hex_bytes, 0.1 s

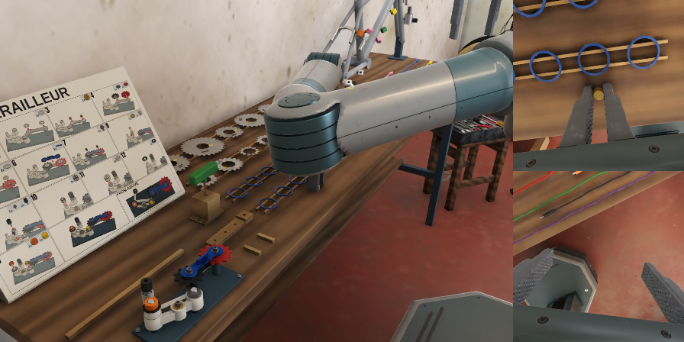R 663 315 1524, 0 100 0, 93 0 38, 128. L 134 529 954, 0 100 0, 55 0 83, 15. Base. Camera 1323, 0 46 89, 100 0 0

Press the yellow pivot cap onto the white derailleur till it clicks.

8008008008008008000007FE7F97AC800800800FFF800800800
